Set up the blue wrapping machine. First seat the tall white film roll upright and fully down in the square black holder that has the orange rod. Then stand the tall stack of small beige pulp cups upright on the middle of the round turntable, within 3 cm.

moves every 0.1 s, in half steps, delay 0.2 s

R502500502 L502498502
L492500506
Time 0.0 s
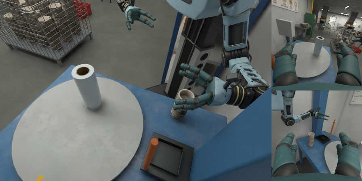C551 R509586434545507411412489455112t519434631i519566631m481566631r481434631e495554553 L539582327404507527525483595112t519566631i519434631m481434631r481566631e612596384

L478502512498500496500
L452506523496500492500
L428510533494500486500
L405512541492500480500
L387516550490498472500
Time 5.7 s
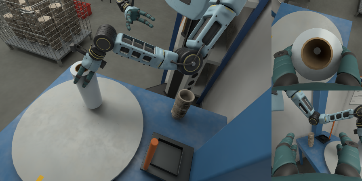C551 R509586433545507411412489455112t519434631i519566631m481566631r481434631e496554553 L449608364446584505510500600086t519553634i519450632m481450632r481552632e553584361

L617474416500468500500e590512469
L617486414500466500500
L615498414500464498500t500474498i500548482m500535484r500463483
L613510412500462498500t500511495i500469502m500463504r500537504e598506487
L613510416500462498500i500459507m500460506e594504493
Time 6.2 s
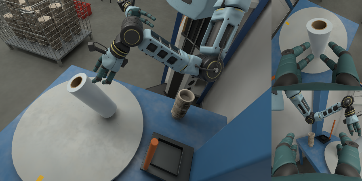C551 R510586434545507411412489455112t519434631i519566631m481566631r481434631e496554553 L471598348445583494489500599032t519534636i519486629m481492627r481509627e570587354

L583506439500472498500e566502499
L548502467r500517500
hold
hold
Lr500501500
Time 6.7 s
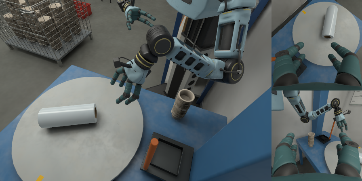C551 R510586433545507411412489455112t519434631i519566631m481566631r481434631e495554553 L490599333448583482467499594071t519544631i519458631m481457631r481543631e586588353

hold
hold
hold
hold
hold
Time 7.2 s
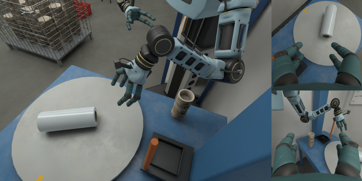C551 R509586434545507411412489455112t519434631i519566631m481566631r481434631e495554553 L491599333449584482466500594073t519545631i519455631m481455631r481545631e587587352

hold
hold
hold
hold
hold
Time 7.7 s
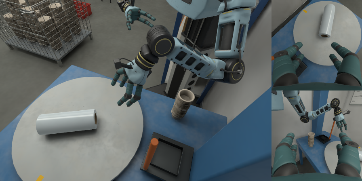C551 R509586434545507411412489455112t519434631i519566631m481566631r481434631e495554553 L491599333449584482466500594073t519545631i519455631m481455631r481545631e587587352

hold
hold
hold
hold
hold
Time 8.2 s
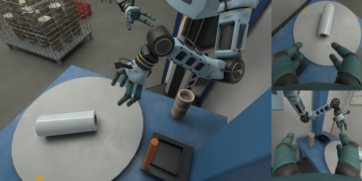C551 R509586434545507411412489455112t519434631i519566631m481566631r481434631e495554553 L491599333449584482466500594073t519545631i519455631m481455631r481545631e587587352

hold
L492508500t500504500i500495500m500496500r500504500
L480520498t500516500i500483500m500484500r500516500
L462538497t500520500i500479500m500480500r500520500
L448552493i500484500
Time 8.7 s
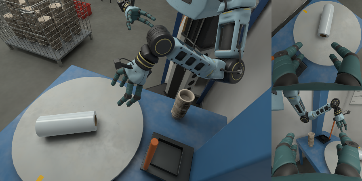C551 R509586434545507411412489455112t519434631i519566631m481566631r481434631e495554553 L491599333449584482466500594075t519546631i519455631m481454631r481546631e586587352

L432568493496504502500
L420578493492508506500t500502500e450510521
L414584495488514508500m500499500r500501500e448512523
L412586499484518510500e448510525
L416582503480520510500
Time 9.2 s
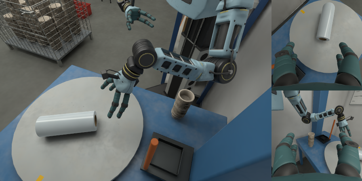C551 R509586433545507411412489455112t519434631i519566631m481566631r481434631e495554553 L479611331448583482468501595112t519566631i519434631m481435631r481566631e579588354

L422576505480520510500
L432570507482516510500
L442562509486514508500
L454552511490510506500
L464542511492508504500
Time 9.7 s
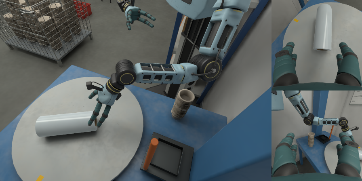C551 R509586434545507411412489455112t519434631i519566631m481566631r481434631e495554553 L461628331441578479480511597112t519566631i519434631m481434631r481566631e568589358

L474532510494506504500
L482522506
L490512504
hold
hold
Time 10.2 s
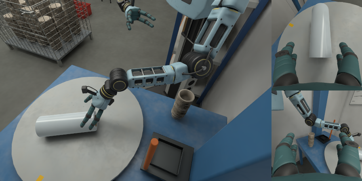C551 R509586434545507411412489455112t519434631i519566631m481566631r481434631e496554553 L453637333437575479486516598112t519566631i519434631m481434631r481566631e562589361

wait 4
L504498500
hold
hold
hold
L500510500
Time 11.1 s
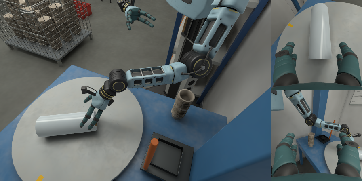C551 R509586434545507411412489455112t519434631i519566631m481566631r481434631e495554553 L452638333437575479486516598112t519566631i519434631m481434631r481566631e561589362

L496524500
L488544500
L484560500
L482568500
L484568498
L486558500
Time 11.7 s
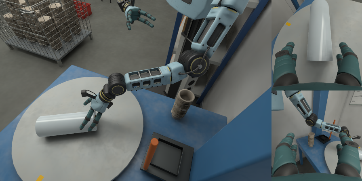C551 R509586434545507411412489455112t519434631i519566631m481566631r481434631e495554553 L450644333437575479486516598112t519566631i519434631m481434631r481566631e558588363

L490548500
L492536500
L496524500
L498514500
hold
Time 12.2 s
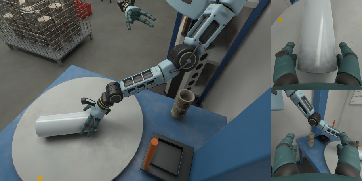C551 R509586434545507411412489455112t519434631i519566631m481566631r481434631e496554553 L447656333437575479486516598112t519566631i519434631m481434631r481566631e549585367

hold
hold
hold
hold
Lt500488500i500512500m500512500
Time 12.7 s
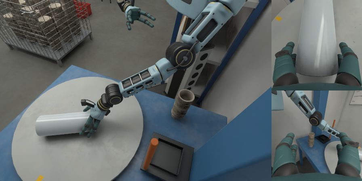C551 R509586434545507411412489455112t519434631i519566631m481566631r481434631e496554553 L446659333437575479486516598112t519566631i519434631m481434631r481567631e546583368

hold
Lt500489499i500511499m500511499
Lt500489499i500510499m500495499
Lt500499500i500503500m500498500r500498500
L504496500t500489502i500518502m500522502r500478505
Lt500475501i500539499m500544499r500457505
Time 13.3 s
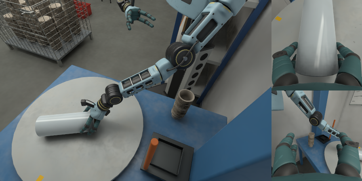C551 R509586434545507411412489455112t519434631i519566631m481566631r481434631e496554553 L446659333437575479486516598091t519553631i519446631m481444631r481566631e546583368

Lt500464497i500553492m500554492r500446500
L504490500500500502500t500464497i500552491m500547493r500454499
L508476502m500545493
L524458504498500506500i500552490
L550442507498500510500
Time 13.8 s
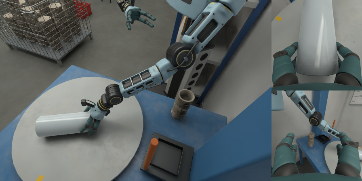C551 R509586434545507411412489455112t519434631i519566631m481566631r481434631e496554553 L446658333437574479486516598087t519552631i519449632m481451632r481555634e547584367

L576438509498500512500
L594438513498502512500
L592452515498502512500e612526488
L580468513e592518495
L560480509t500465496i500548490m500546493
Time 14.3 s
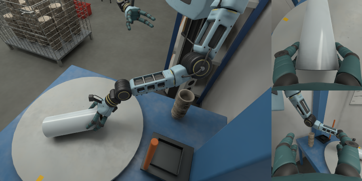C551 R509586433545507411412489455112t519434631i519566631m481566631r481434631e496554553 L457650334434572478485516598083t518551631i519451632m481451632r481556633e566591363

L544486505
L530488504
hold
hold
L502492502
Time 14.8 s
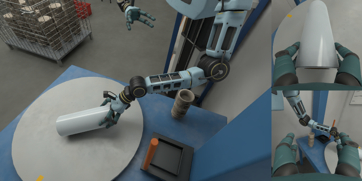C551 R509586433545507411412489455112t519434631i519566631m481566631r481434631e496554553 L469647335433571479486516598082t518550631i519452633m481451632r481555633e581593361

hold
hold
L510492504500504506500
L520492508502508506500
L532494510502514506500
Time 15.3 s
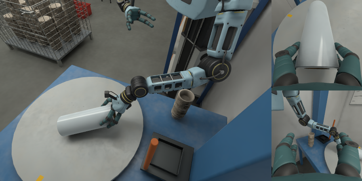C551 R509586433545507411412489455112t519434631i519566631m481566631r481434631e496554553 L470647335433571479486516598082t518550631i519452633m481451632r481555633e581593361

L540494513504518506500
L546496513504522506500
L550498515506526506500t501465496i499548490r499456499
L552504517508530506500
L554512519508532508500
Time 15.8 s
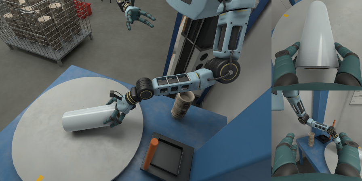C551 R509586433545507411412489455112t519434631i519566631m481566631r481434631e496554553 L476647337431571487495513599082t518550631i519452633m481451632r481555633e588590357

L554518519510532508500
L554524517510532508500t501466497m499547493r499457500
L550528515510530508500
L546530513510530506500
L538530515510528504500
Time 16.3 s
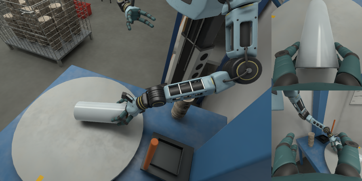C551 R509586433545507411412489455112t519434631i519566631m481566631r481434631e496554553 L486650341428569507516508598082t519550631i519452632m481450632r481555633e595581347

L532526518508528502500
L524520518508524500500
L520516518506522498500
hold
hold
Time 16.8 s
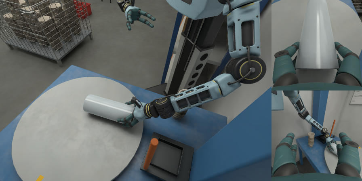C551 R510586433545507411412489455112t519434631i519566631m481566631r481434631e495554553 L493656344426563523533504594082t519550631i519451632m481450632r481555634e597581347

hold
Lt499466496r499458499
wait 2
L502502504t500482500i500526499m500525500r500479502
Lt501500500i500501500m500501500r500501500
L502500504t500502500i500498500m500498500r500502500
L502496504500504494500t500504500i500497500m500497500r500503500
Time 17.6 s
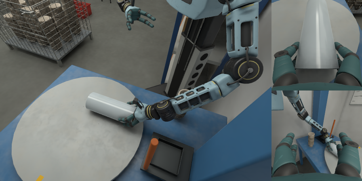C551 R510586433545507411412489455112t519434631i519566631m481566631r481434631e495554553 L494657345427562527537502593083t519550631i519450632m481449632r481555634e597583349

L500484502t500513500i500490500m500490500r500503500
L498474502t499515500i500485500m500486500r500505499
L494464502496500492500t499510500i500488500r500506499
L488460506492500486500i500495499m500495500r500506498
L482460508488498478500r500505498
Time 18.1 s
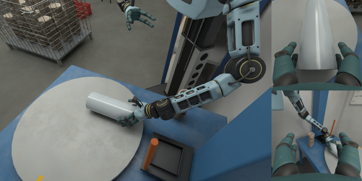C551 R509586434545507411412489455112t519434631i519566631m481566631r481434631e495554553 L494655345429564528538502592112t519565631i519436632m481436631r481562632e597581347

L474466512486498474500m500501500r500502499
L468474514482496468500m500501500r500499500
L462480515477494464500
L460488515475492462500
L458494513473492460500
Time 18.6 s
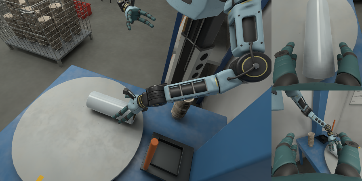C551 R509586433545507411412489455112t519434631i519566631m481566631r481434631e495554553 L489649347441578521538504592112t519566631i519434631m481434631r481567631e592573340

L460500513473492460500
L460502513473494460500
L462508515475494460500
L462510517475494460500
L464516517475494462500
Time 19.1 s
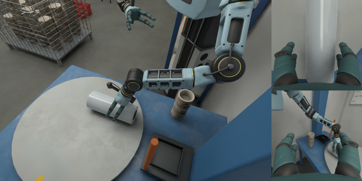C551 R509586433545507411412489455112t519434631i519566631m481566631r481434631e495554553 L481649349465594502535511593112t519566631i519434631m481434631r481566631e576577342

L466518514477494464500
L472522512480496468500
L476524510482496472500
L482524510484496476500
L486522508488496482500
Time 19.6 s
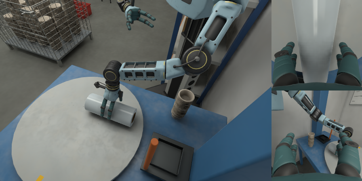C551 R509586434545507411412489455112t519434631i519566631m481566631r481434631e495554553 L474653352491599485535517592112t519566631i519434631m481434631r481566631e555578352

L490518508490498486500
L494516506494500490500
Lm500502501
Lm500503501
Li500504502
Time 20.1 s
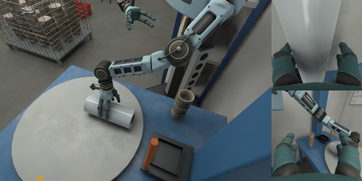C551 R509586434545507411412489455112t519434631i519566631m481566631r481434631e495554553 L472657352503597477536520591112t519566631i519431630m481432630r481566631e542577362

Li500505503m500504501
hold
Li500506503
L500504496t500488500i500503501m500501501r500488500
L496502488
L492502482t500490499i500502500r500489499
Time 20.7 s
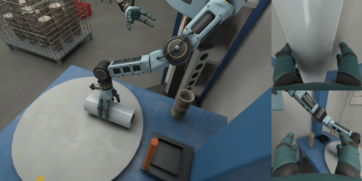C551 R509586434545507411412489455112t519434631i519566631m481566631r481434631e496554553 L471657353504597476536521591112t519566631i519432631m481434631r481566631e541576364

L492498482t500490499r500490499
L496498488t500498500i500505501m500505501r500497500
Lt500487502i500524505m500524505r500480502
Lt500475500i500544503m500544503r500460498
Lt500466497i500554497m500554497r500448491
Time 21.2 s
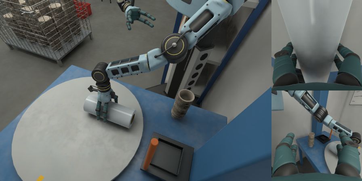C551 R509586434545507411412489455112t519434631i519566631m481566631r481434631e496554553 L470658350504597477536520591099t519552631i519437632m481437632r481553631e539575365

Lm500551496r500449490
Lm500550496
Li500550497m500549496
hold
L504496498
L508484494
L514468490500498502500
L524440484496496506500
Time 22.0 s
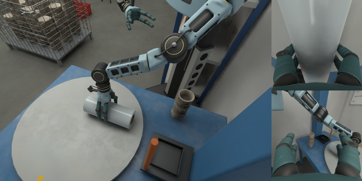C551 R509586434545507411412489455112t519434631i519566631m481566631r481434631e495554553 L469657350504597477536520591089t519550632i519444633m481445634r481550632e538575365

L534418480492490510500
L544408477486482516500e571500431
L546398479482474522500
L546406479478470526500
L544416479478468528500
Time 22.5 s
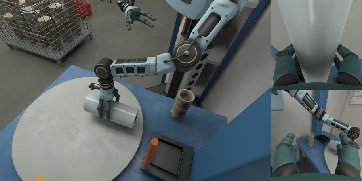C551 R509586433545507411412489455112t519434631i519566631m481566631r481434631e496554553 L474647346500596474530525592089t519550632i519444633m481445634r481550632e549575354

L544432479476468528500e553484459
L542440479476468528500e546482465
L544446479476468528500e540478467
L544452481478468528500e534472468
L544456481478468528500e528466468
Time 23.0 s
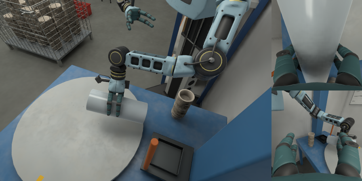C551 R509586433545507411412489455112t519434631i519566631m481566631r481434631e496554553 L483632341488590458502543590089t519550632i519444634m481445634r481550632e563573343

L546460481478468528500e524466472
L546466479476468528500e522468476
L548468479476468528500e516470480
L548472479476468526500e510468482
L548474481478468526500e502460480
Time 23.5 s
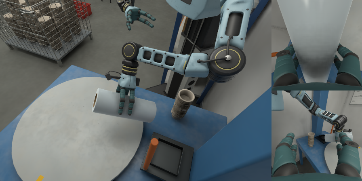C551 R509586433545507411412489455112t519434631i519566631m481566631r481434631e496554553 L492624335482578440471554579089t519550632i519444634m481445634r481550632e570567337

L548480481478468526500e490452480
L548482477478468528500e482448482
L548484475476468528500e478450486
L548484473476468528500e474458492
L546488473476468526500e474468496
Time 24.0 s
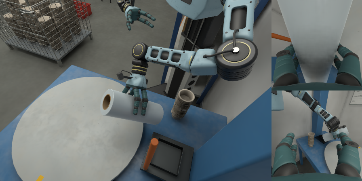C551 R509586433545507411412489455112t519434631i519566631m481566631r481434631e496554553 L501620330483563425443556560089t519550632i519444634m481445634r481550632e571559332

L546488471476468526500e474474498
L546490471476468528500e478482500
L546492469476468528500e482490502
L546494467478468528500e486498504
L546496467478468528500e486504506
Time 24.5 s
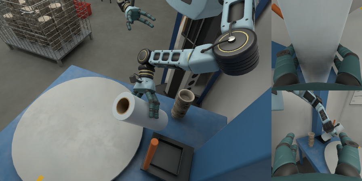C551 R509586433545507411412489455112t519434631i519566631m481566631r481434631e496554553 L511618323490547412420549535089t519550632i519444634m481445634r481550632e567552331

L546496465478468528500e490504504
L545496463476466526500e486500504
L547498461476466526500e484498504
L547500459478468528500e486500504
L549500457478470528500e490502504
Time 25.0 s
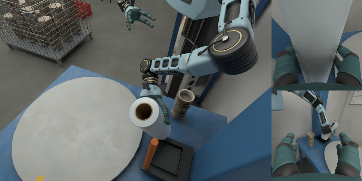C551 R509586433545507411412489455112t519434631i519566631m481566631r481434631e496554553 L520618315503531405406534508089t519550632i519444634m481445634r481550632e565552332

L549502455478470526500e496502502
L549502455480472522500e498506502
L545504459484476520500
L541504463486480516500
L536502467488484514500
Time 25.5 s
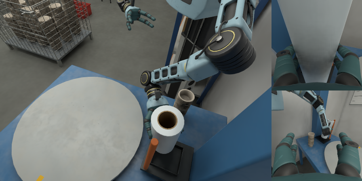C551 R509586433545507411412489455112t519434631i519566631m481566631r481434631e496554553 L531620305520518404403513482089t519550632i519444634m481445634r481550632e563552332

L528500474490488510500
L522498482494492508500
L514496492
hold
hold
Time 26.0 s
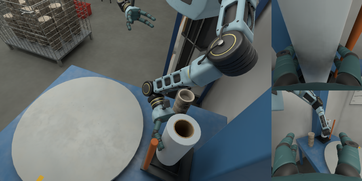C551 R509586433545507411412489455112t519434631i519566631m481566631r481434631e496554553 L538621297530513405405502470089t518550632i519444634m481445634r481550632e566554332

hold
hold
hold
L500492506
hold
L500492508i500548497m500548497
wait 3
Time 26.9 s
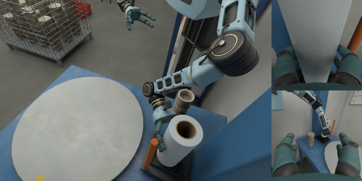C551 R509586433545507411412489455112t519434631i519566631m481566631r481434631e496554553 L538621297530513406405501470089t518550632i519444634m481445634r481550632e566554332

L502508504
L502522504
L502536504
L502542506
L502540506
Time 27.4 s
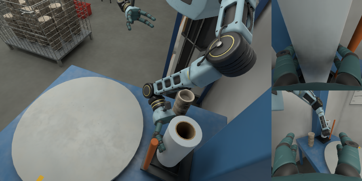C551 R510586433545507411412489455112t519434631i519566631m481566631r481434631e496554553 L539624297530513406405501470089t518550632i519444634m481445634r481550632e565555333

L504534506
L502526506500500500500
L502516506
L500508506
hold
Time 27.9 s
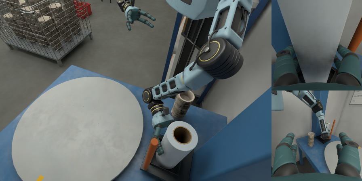C551 R509586433545507411412489455112t519434631i519566631m481566631r481434631e496554553 L539633297530513406405501469089t518550632i519444634m481445634r481550632e562561336

hold
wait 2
L504504504t500483500i500525502m500524502r500473499
Lt499500500i500501500m500501500r500501500
L502504506t500502500i500498500m500498500r500502500
L502502508t500503500i500497500r500503500
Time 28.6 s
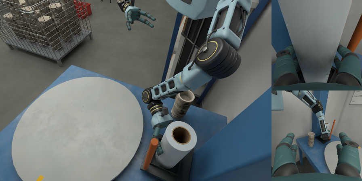C551 R509586434545507411412489455112t519434631i519566631m481566631r481434631e496554553 L539633297530512406405501469090t519550631i519444633m481444634r481551632e561562337

L498494518t500511500i500496500m500497500r500513500
L494482532t500515500i500495499m500494499r500515500
L487468556t500511499i500495498m500494498r500510499e482482500
L483456582502500502500t500504499i500496498m500495498r500503499e460466503
L485442602508498504500t500499500i500497499e432434507
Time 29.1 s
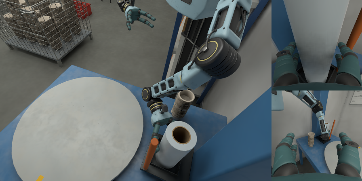C551 R509586433545507411412489455112t519434631i519566631m481566631r481434631e495554553 L538632301530513406405501470111t519565631i519438633m481439633r481565632e561562337

L496430614516494506500m500497499e426410507
L518416612524490510500e450392497
L537410605532486514500i500499500e488392484
L559420599538484515500e526412474
L571438595540484517500
